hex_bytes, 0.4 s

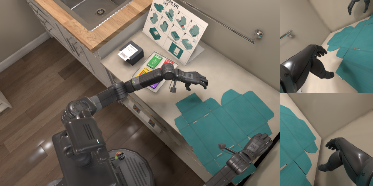R 486 1107 253, 54 83 13, 54 -47 70, 75, tips 15 2 125, 21 92 126, 4 91 125, -12 93 122, -27 93 107. L 234 1117 585, 37 93 -5, -93 37 5, 75, tips 15 -2 124, 21 -92 125, 4 -92 125, -12 -93 122, -28 -93 108. Base. Camera 1979, -8 89 45, 100 9 0

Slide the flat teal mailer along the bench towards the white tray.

7D77269C380080080038F80080080080080080080180E800800800800800800800972529ACC8B582D912381800800800800800800800800800800800800800800800800800800
